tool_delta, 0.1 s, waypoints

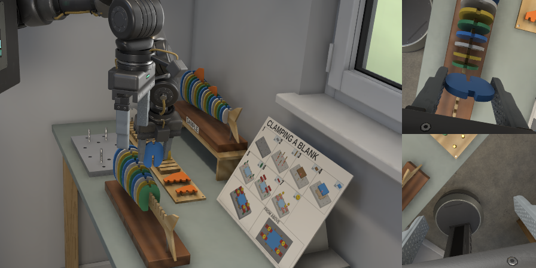R -99 393 994, 0 100 0, -19 0 -98, 110. L -83 601 1356, -11 96 26, 92 0 38, 54. Base. Camera 835, 2 37 93, 100 -7 0

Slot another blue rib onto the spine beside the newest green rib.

R500499500 L479497528499500500494 B500500500
